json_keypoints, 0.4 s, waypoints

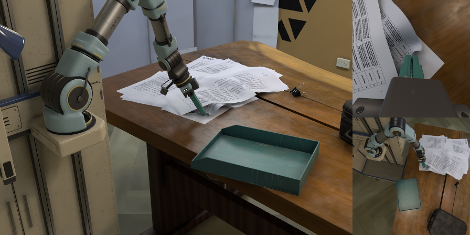R 701 -122 766, 36 -31 -88, -65 -76 0, 2. Camera -365 -1265 1520, 57 69 -44, 76 -65 -4
{"arm": {"points": [657.6, -83.9, 870.9, 708.4, -113.2, 765.7, 693.9, -130.1, 765.7]}}

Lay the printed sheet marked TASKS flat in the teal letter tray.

{"arm": {"points": [656.4, -85.9, 877.1, 708.1, -113.6, 771.7, 691.6, -132.8, 771.6]}}
